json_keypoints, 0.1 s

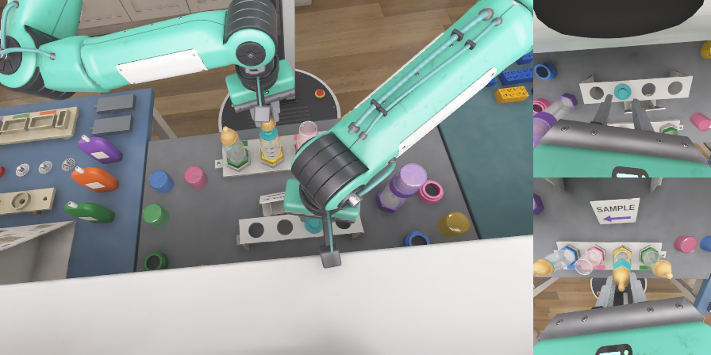R 448 -38 180, -1 0 -100, 18 -98 -1, 27. L 656 33 142, 0 -1 -100, -26 -97 1, 36. Base. Camera 792 -22 672, -39 -5 -92, 9 99 -9
{"right": {"points": [449.8, -38.4, 300.1, 444.1, -14.8, 180.2, 452.5, -61.2, 179.9]}, "left": {"points": [656.1, 33.9, 262.4, 649.3, 5.9, 142.6, 663.7, 60.3, 142.3]}, "base": [0.0, 0.0, 0.000]}

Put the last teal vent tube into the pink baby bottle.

{"right": {"points": [449.6, -38.0, 295.7, 444.1, -14.7, 175.8, 452.3, -60.6, 175.6]}, "left": {"points": [655.9, 33.7, 258.4, 649.3, 5.8, 138.6, 663.7, 60.1, 138.3]}, "base": [-0.2, 0.0, 0.000]}
